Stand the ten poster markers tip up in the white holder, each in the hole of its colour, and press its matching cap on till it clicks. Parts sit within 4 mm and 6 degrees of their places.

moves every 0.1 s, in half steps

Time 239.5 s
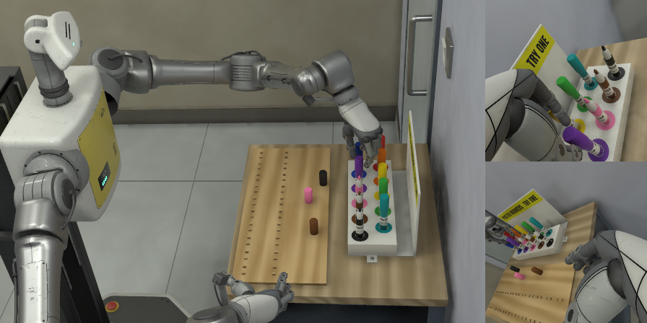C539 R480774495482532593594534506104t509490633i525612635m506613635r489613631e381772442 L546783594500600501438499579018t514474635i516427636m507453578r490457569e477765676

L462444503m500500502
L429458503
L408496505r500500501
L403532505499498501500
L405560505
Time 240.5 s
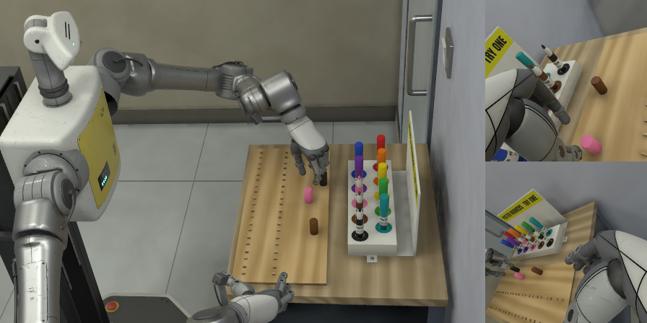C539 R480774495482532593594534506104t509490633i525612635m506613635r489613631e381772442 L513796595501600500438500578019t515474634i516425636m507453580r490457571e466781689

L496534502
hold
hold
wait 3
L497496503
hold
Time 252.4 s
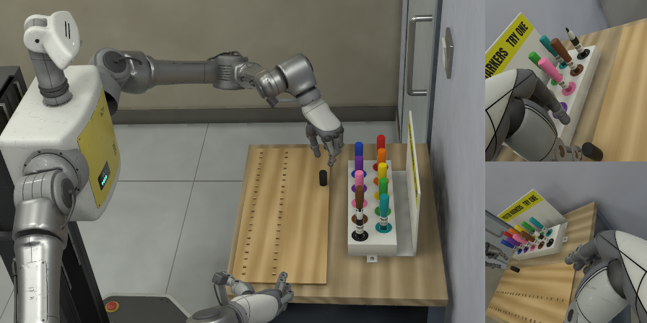C539 R480774495482532593594534506104t509490633i525612635m506613635r489613631e381772442 L524794610501600499438501578019t514474634i516425636m507453580r490457571e464777697

L493560516501500501500
L496534504
L499512501
hold
hold
L497512503t500498500i500503500
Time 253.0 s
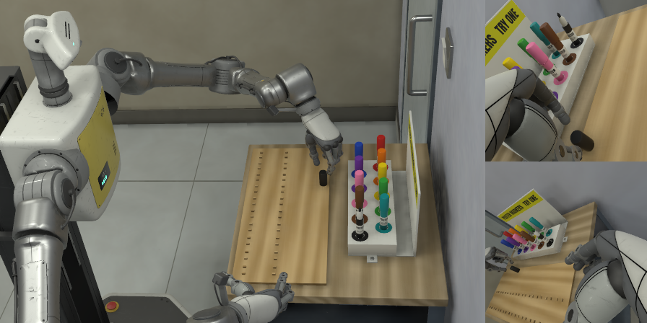C539 R480774495482532593594534506104t509490633i525612635m506613635r489613631e381772442 L524801611500600500438500578019t514474634i516425636m507453580r490457571e461781698

L497526503t501495500i500506500
L496530502501498501500t501495500i500506500
L496522502t501495500i501506500
L499510501t501496500i501506500
Lt501496500i501506500
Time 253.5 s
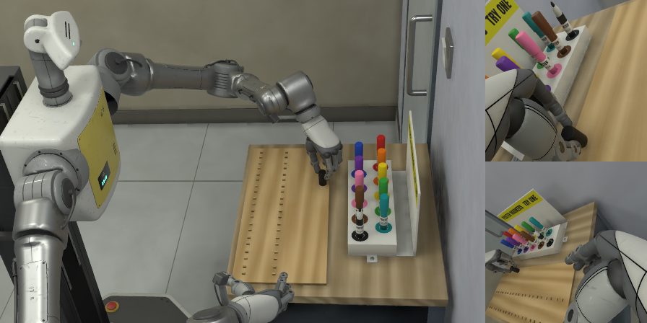C539 R480774495482532593594534506104t509490633i525612635m506613635r489613631e381772442 L523806611500600500437499578009t516468634i517433636m507453580r490457571e459784698

Lt500500499i500502500
Lt500498499i500503499m500500499r500500499
Lm500500498
Lt500496500i500503499r500500498
Lt500497500m500500498
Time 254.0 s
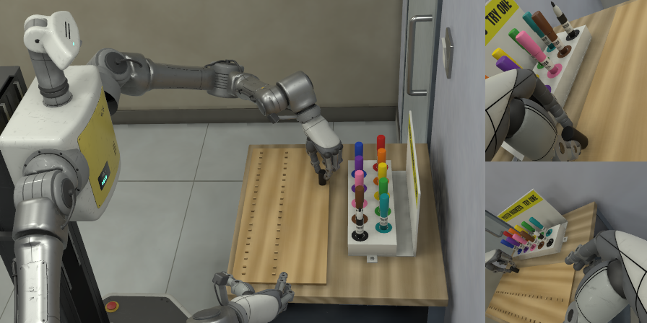C539 R480774495482532593594534506104t509490633i525612635m506613635r489613631e381772442 L524806611500600500437499578008t515468634i517435636m507453579r490457570e459784698

hold
hold
L497472503
L497440500
L501410493
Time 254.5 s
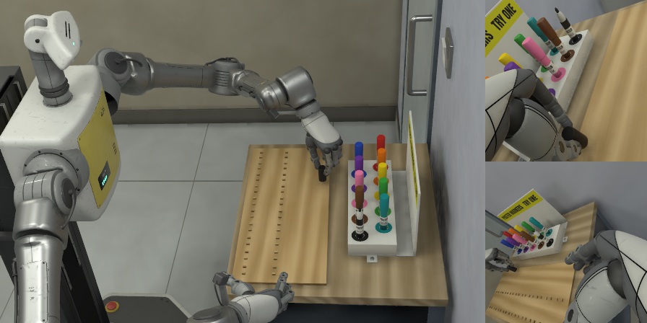C539 R480774495482532593594534506104t509490633i525612635m506613635r489613631e381772442 L524803611500600500437500578008t515468634i517435636m507453577r490457569e461781698

L505400480
L514406453
L521422424
L525434409499502499500
L526438404
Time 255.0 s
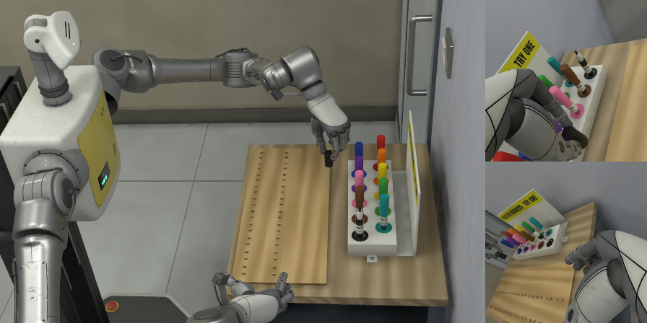C539 R480774495482532593594534506104t509490633i525612635m506613635r489613631e381772442 L528779596500600500437500578008t515468634i517435636m507453577r490457569e473768685

L526444404499500499500
L528452403
L529470398
L530486394
L530498391
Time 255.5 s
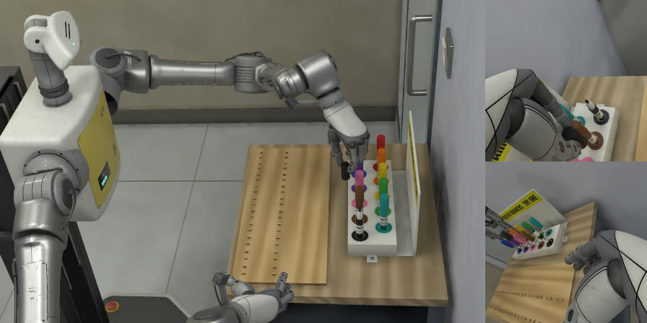C539 R480774495482532593594534506104t509490633i525612635m506613635r489613631e381772442 L536770570499600500438499578008t515468634i517435636m507453577r490457569e482758659

L529504396497500497500
L521520424
L513530457
L505524486
hold
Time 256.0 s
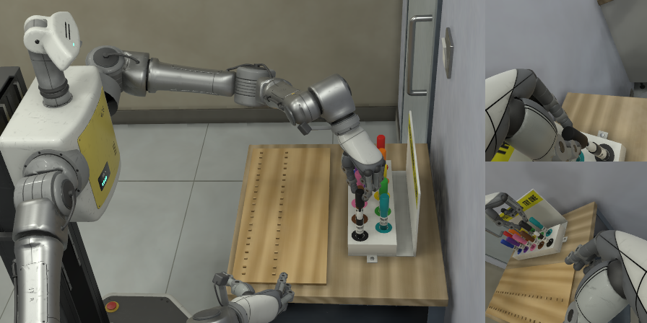C539 R480774495482532593594534506104t509490633i525612635m506613635r489613631e381772442 L541774552499600499438500578008t515468634i517435636m507453577r490457569e482756643

hold
hold
L499510501501500501500i500502499
L500522500t500499500i500501500
L500534500501500501500t500501500i500499500
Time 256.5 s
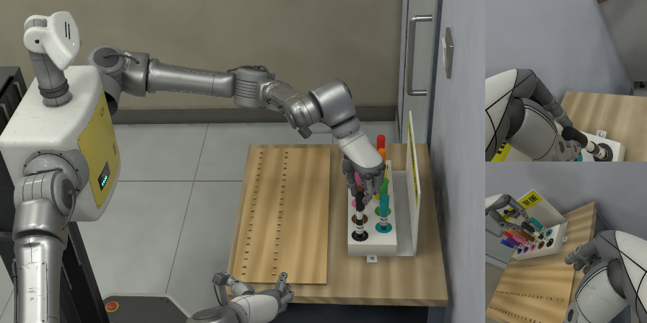C539 R480774495482532593594534506104t509490633i525612635m506613635r489613631e381772442 L541777552499600500438499578009t515468635i517435636m507453577r490457569e482757643

L499540501
L497532503t500501500i500499500
L496518502t500501500i500498500
L496506502t499503500i499497500
L497498503t499506500i499492500m500500501r500500501
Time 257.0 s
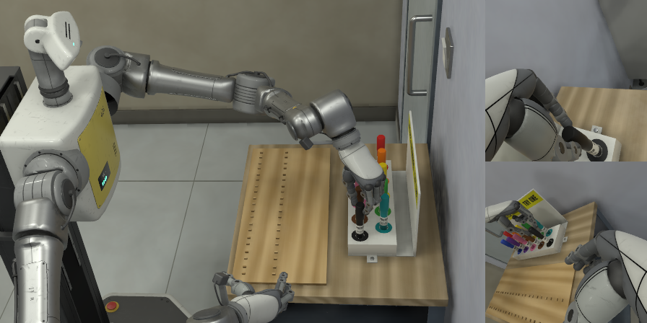C539 R480774495482532593594534506104t509490633i525612635m506613635r489613631e381772442 L541784552499600500438499578011t515470635i517433636m507453577r490457569e481761643

L497472503i499492500m500500502
L497450503t500502500r500500502
L496444507500500497500i500498500
L496452510t500499500m500500501
L496472510
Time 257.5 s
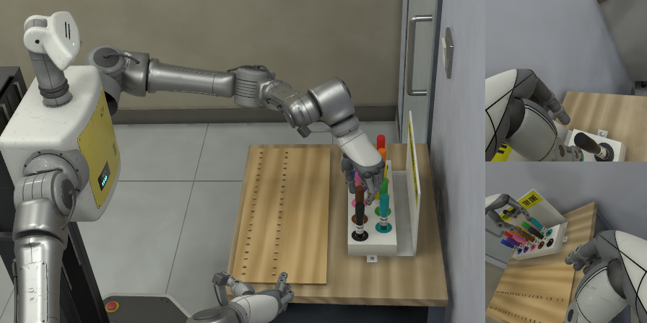C539 R480774495482532593594534506104t509490633i525612635m506613635r489613631e381772442 L541774553500600500438500578020t514475635i516425636m507453580r490457571e482756643

hold
hold
hold
Lt501497500i500497500m499500501
Lt504479498i500479500m499498518r500501507
Lt509451489i505446489m497471548r498492536
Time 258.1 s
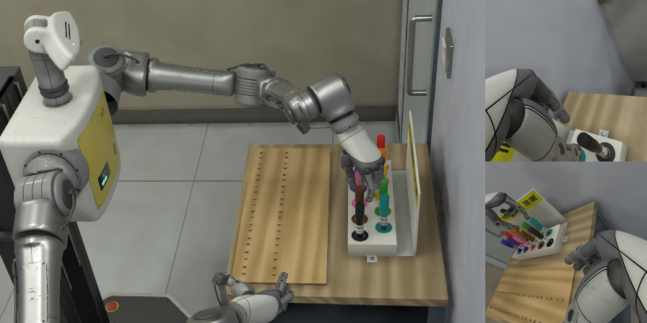C539 R480774495482532593594534506104t509490633i525612635m506613635r489613631e381772442 L541773553500600500438500578016t516468634i516418636m507453586r490457573e483756644

Lt513434473i506436477m496415547r494447557
Lt511446471i510448471m499388506r492399533
Lt508468475i509474480r494404497
Lt503489489i506490490
Lt501498497i501502502m501494495r500485489
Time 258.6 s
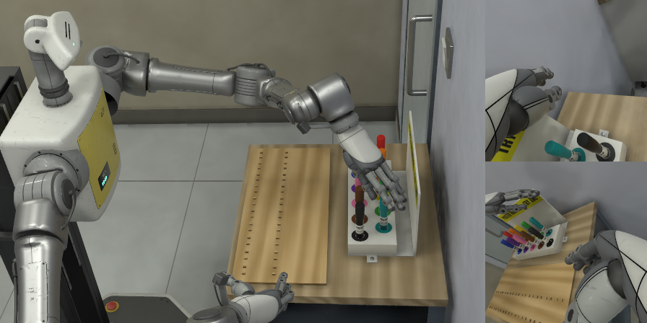C539 R480774495482532593594534506104t509490633i525612635m506613635r489613631e381772442 L541773553500600500438500578038t530398603i528347607m504339615r481356617e483756644

Lt499507503i493525521m499518513r501506504
Lt496522500i490559532m499576521r502547519
Lt494541491i492586522m501607485r506593499
Lt494545484i497568507m503584454r507590458
L497496503499500499500t497528484i501539498m502535455r505551443
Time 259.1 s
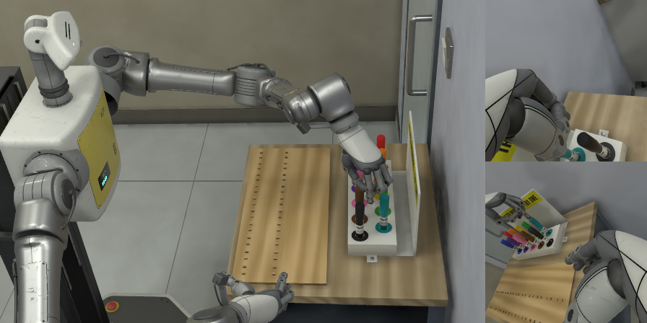C539 R480774495482532593594534506104t509490633i525612635m506613635r489613631e381772442 L541773553500600500438500578000t525431603i517418639m505436617r486428622e483756644

Lt499512490i501515497
Lt499506497i500505499m501502492
Li500505499m500501495r500500497
L499508501t500503499i501505499
L499522501
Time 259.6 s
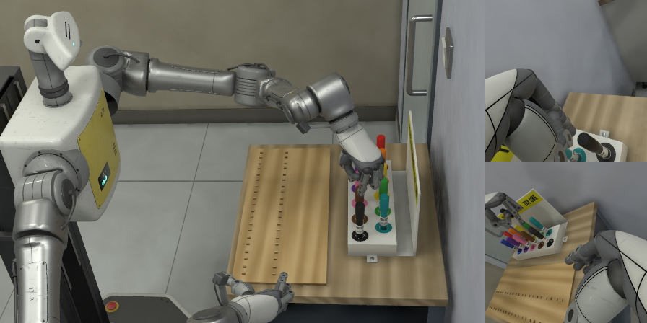C539 R480774495482532593594534506104t509490633i525612635m506613635r489613631e381772442 L541773553501600500438501578000t523452587i518446635m506453581r489456572e483756644

L497534503501500501500
L497538503
L497532503
L499526501
L499528504
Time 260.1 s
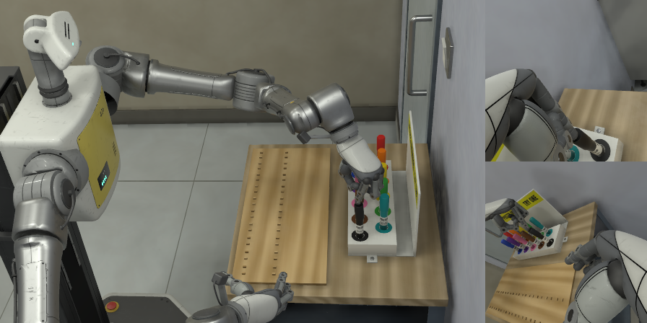C539 R480774495482532593594534506104t509490633i525612635m506613635r489613631e381772442 L540780553500600500438500578000t522453587i520452633m506453581r489456572e482760644

Li499497501
L500512506
L500486506i498493502e504482498
L502472524i498493502
L503470555i499496501
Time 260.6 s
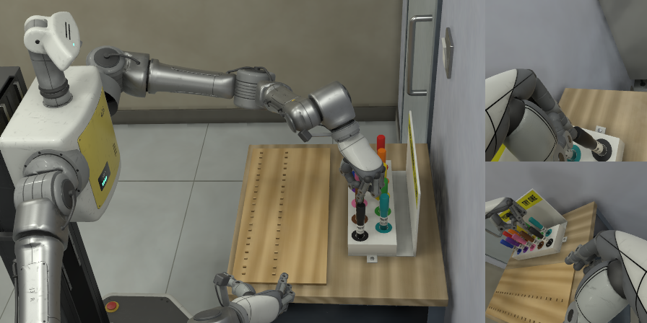C539 R481774495482532593594534506104t509490633i525612635m506613635r489613631e381772442 L541778554500600501438499578000t522453587i519450634m506453581r489456572e482758645

L503484573i500498501
L504498569
L502514545
L501524520
L499530504
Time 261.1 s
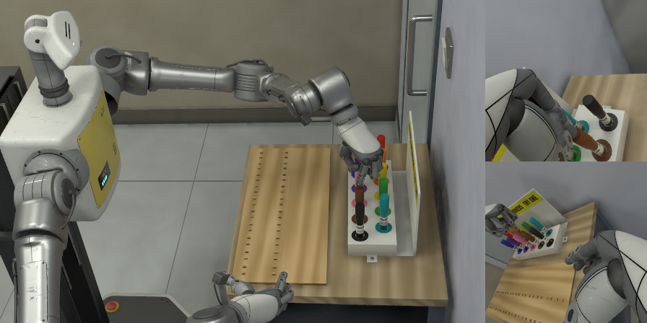C539 R480774495482532593594534506104t509490633i525612635m506613635r489613631e381772442 L542779567500600500438500578000t522453587i519449634m506453581r489456572e482761656

L497528500
L497528503i499497501
hold
L502512504
L502486504
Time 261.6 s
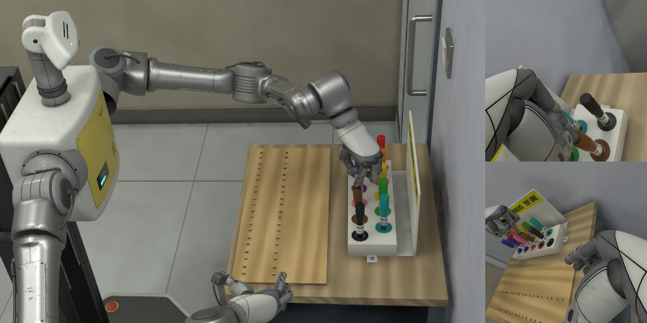C539 R480774495482532593594534506104t509490633i525612635m506613635r489613631e381772442 L542780567500600500438500578000t522453587i520455632m506453581r489456572e481762656

L501472523i498492503
L503470555i499494502
L503484573i500499500
L502500568i500501500
L503514544i500502499
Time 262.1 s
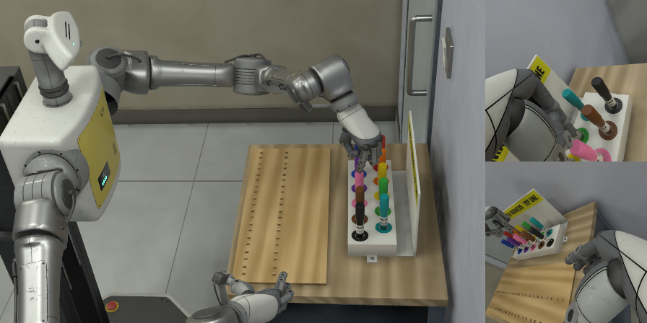C539 R480774495482532593594534506104t509490633i525612635m506613635r489613631e381772442 L543777579500600500438500578000t522453587i518447635m506453581r489456572e481761665

L502526518i500501500
L499530504
L497528500
L497528503
L499526504i499495502
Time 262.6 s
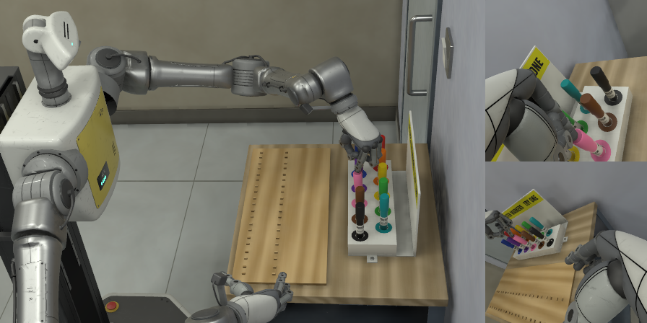C539 R480774495482532593594534506104t509490633i525612635m506613635r489613631e381772442 L544780581501600500438501578000t522453587i520454632m506453581r489456572e480764666

L499512504i499494502
L499486504
L501472523i498491503
L503470555i499496502
L503484573i500498501
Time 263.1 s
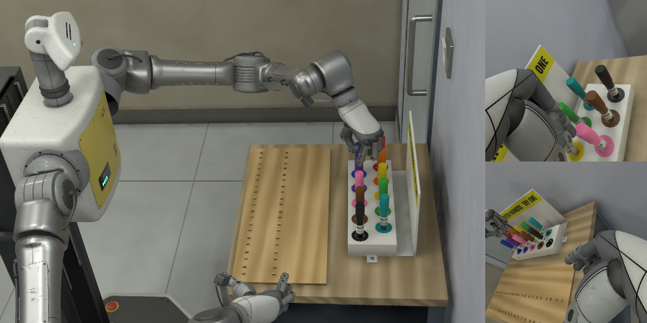C539 R481774495482532593594534506104t509490633i525612635m506613635r489613631e381772442 L544777586500600501438500578000t522453587i518447635m506453581r489456572e480762670

L504500569i500501500
L503514544
L502526518
L500530503
L497526500
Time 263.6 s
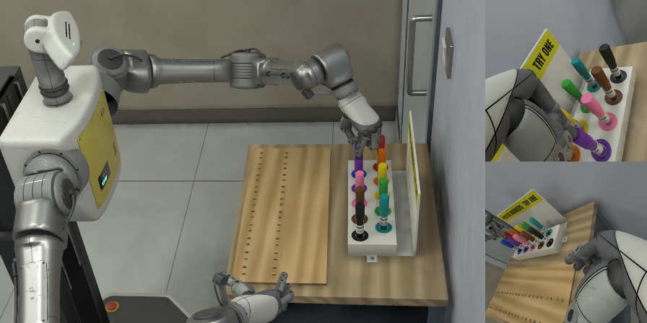C539 R480774495482532593594534506104t509490633i525612635m506613635r489613631e381772442 L545780595500600500438500578000t522453587i519450634m506453581r489456572e477764676

L496528504i500497501
L499526504i500497501
L500512506500500503500i499497501
L500486503
L501472523i499496501e503476511
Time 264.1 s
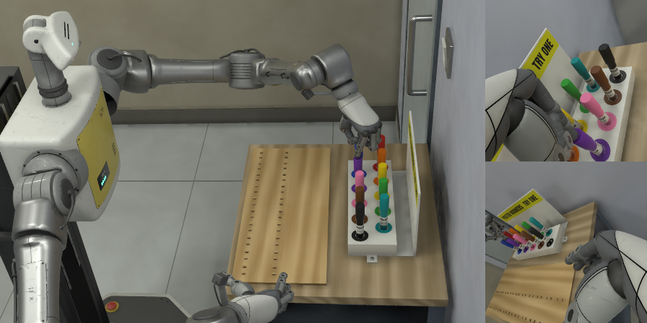C539 R480774495482532593594534506104t509490633i525612635m506613635r489613631e381772442 L545780595500600500438500578000t522453587i519453633m506453581r489456572e477764676

L503470555i499496501
L503484573i500498501
L502500568
L502514542
L501526520i500499500
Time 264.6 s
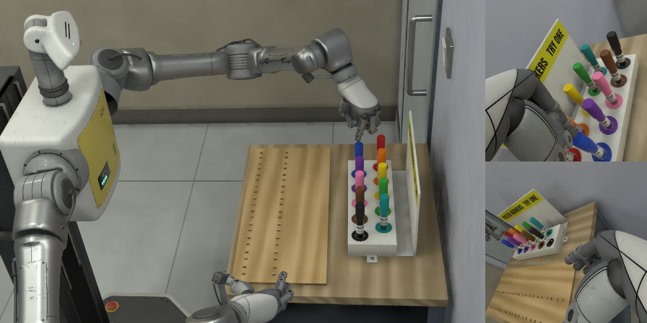C539 R480774495482532593594534506104t509490633i525612635m506613635r489613631e381772442 L547777609500600500438500578000t522453587i519449634m506453581r489456572e475762686

L499530504
L499528501
L497526503i499498501
L499524504
L500508503i498492504
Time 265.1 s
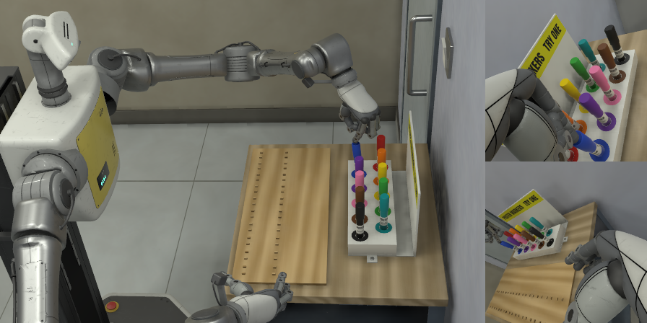C539 R480774495482532593594534506104t509490633i525612635m506613635r489613631e381772442 L547781609500600499438501578000t522453587i520458631m506453581r489456572e474764686

L500482503
L499472504i498491503
L497476503i499495502
Li500497501
L496494502i500498501
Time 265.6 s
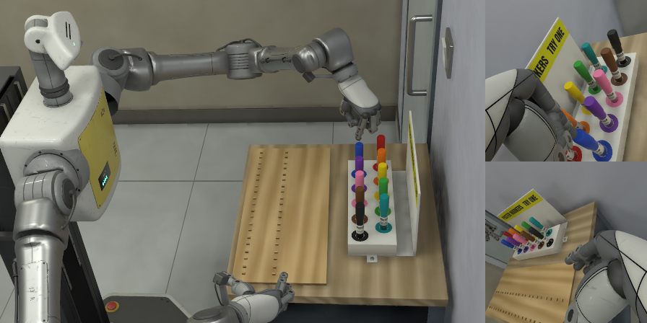C539 R480774495482532593594534506104t509490633i525612635m506613635r489613631e381772442 L547777609500600500438500578000t522453587i519449634m506453581r489456572e475762686

hold
hold
L536496514
L570494527
L573498530
